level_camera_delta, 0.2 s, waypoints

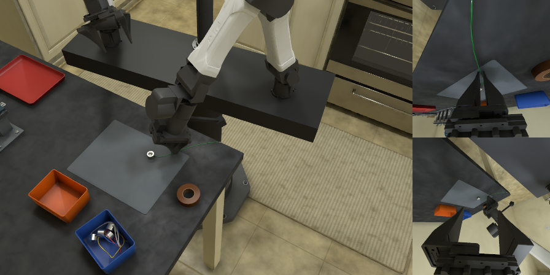R -250 671 849, 32 78 -54, 95 -26 20, 75. L -88 859 622, -40 90 -15, 36 0 -93, 8. Camera 876, 0 79 61, 100 0 0

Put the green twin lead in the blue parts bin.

R500500500500500500500 L500500500500500500492
